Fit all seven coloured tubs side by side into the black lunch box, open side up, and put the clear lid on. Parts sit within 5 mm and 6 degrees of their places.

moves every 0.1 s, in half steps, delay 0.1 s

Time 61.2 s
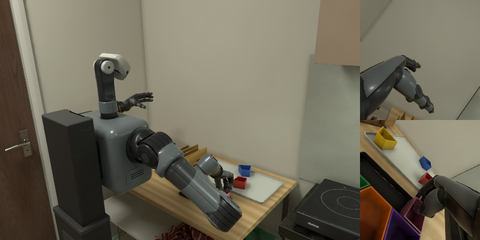C518 R542691550515599496562493578017t516530624i525563625m506563624r487540566e527644442 L448606649597509477476532408096t517513622i529394623m506393625r482393621e373668570

R500488500
R501474501
R507454510500498500500
R514436525500494500500
R529440551499488501500
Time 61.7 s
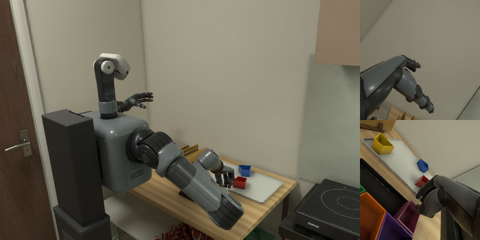C518 R543684552515599497561493579016t516530624i525563625m506563624r487540567e528643443 L448606648597509477476532408096t517513622i529394623m506393625r482393621e373668570

R545456574499484501500
R555474590500480500500
R556486594500476500500
R556494594500474500500e526482579
R555498593500470500500
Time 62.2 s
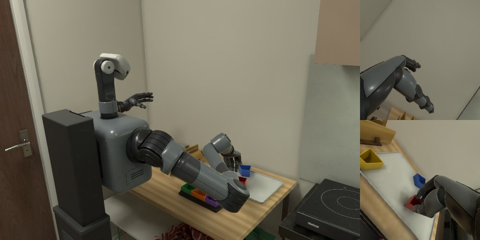C518 R555676573515599498546495589016t516530624i525563625m506563624r487540567e536640460 L448606649597509478476532408096t517513622i529394624m506393625r482393621e373668570

R558498593500470500500
R558500593501472499500
R556502594501474499500
R556504594501476499500
R550512586501480499500
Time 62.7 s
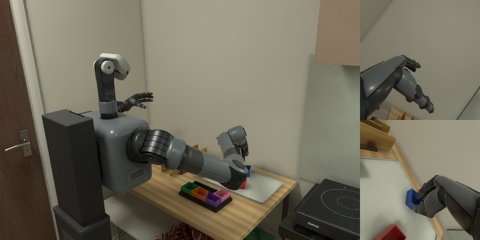C518 R570676599516599500522496598016t516530624i525563625m506563624r487540567e540634483 L448606649597509478476532408096t517513622i529394623m506393625r482393621e373668570

R543524570501486499500
R527532544501492499500
R513532518501494499500
R504522501
hold
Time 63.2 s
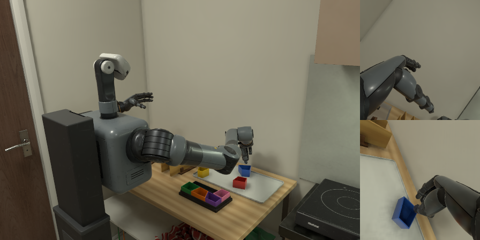C518 R578682612516599502511496599016t516530624i525563625m506563624r487540567e536629504 L448606649597509478476532408096t517513622i529394623m506393625r482393621e373668570

R500504497
hold
hold
hold
hold
R499506501
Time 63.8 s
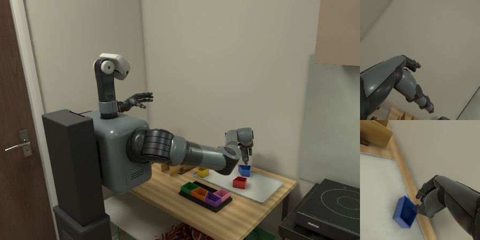C518 R578683612517599502511496599016t516530624i525563625m506563624r487540567e536630503 L448606649597509477476532408096t517513622i529394623m506393625r482393621e373668570

R497512503499498499500
R497522503
R497530503
R497532500
R499526499t500504500i500497500m500498500
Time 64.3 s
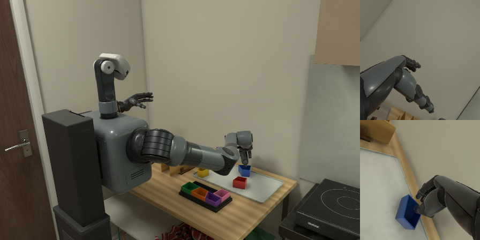C518 R578688612517599502510496599016t516530624i525563625m506563624r487540567e534631505 L448606649597509477476532408096t517513622i529394623m506393625r482393621e373668570

R501518499t500506500i499494500m500495500
R500512500t500506500
R499506501t500506500i499494500m500495500
Rt500506500i499494500m500495500
Rt500506499i499494499m500495500
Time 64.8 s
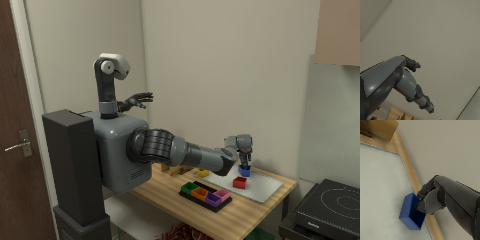C518 R578692612517599502510496599003t516538624i524556625m506557625r487540567e533632506 L448606649597509477476532408096t517513622i529394623m506393625r482393621e373668570

Rt501501499i500498499m500495500
Rt502510497i500494498m500497498
Rt503524491i499488496m500492495r500500497
Rt505536482i499482492m500487491
Rt506536480i498480490m500484490r500500497
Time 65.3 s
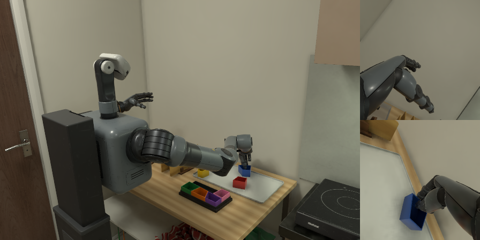C518 R578692612517599502510496599000t516541624i524554625m506554624r487540565e533632506 L448606649597509477476532408096t517513622i529394623m506393625r482393621e373668570

Rt506536481i498479490r500500497
Rr500500497
R500496500r500500497
R500484500r500500497
R500466500
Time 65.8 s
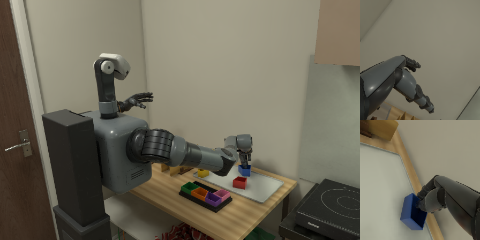C518 R578691612517599502510496599000t516541623i524554625m506554624r487540560e533632506 L448606649597509477476532408096t517513622i529394623m506393625r482393621e373668570

R497438497r500501498
R491418489500504500500e527478467
R468426464500510500500e532492436
R446446438500516500500m500484491r500501499e527510412
R431470422500520500500
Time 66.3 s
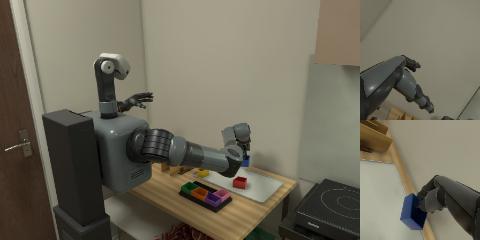C518 R573675607518598502515496599000t516541623i524554625m506554624r487541558e539629498 L448606649597509477476532408096t517513622i529394623m506393625r482393621e373667570

R427484417499524501500
R426496416499528501500
R424500417499530501500
R423504416497532500500
R424502415497532500500
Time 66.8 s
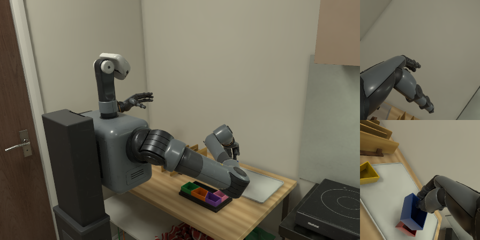C518 R553671585517598498539495592000t516541623i524554625m506554624r487542557e540636474 L448606649597509477476532408096t517513622i529394623m506393625r482393621e373667570

R426504416499528501500e485518446
R427508417499524501500e484516448
R433518426497518500500e481518454
R444528440497514500500e480518463
R467534465497510500500
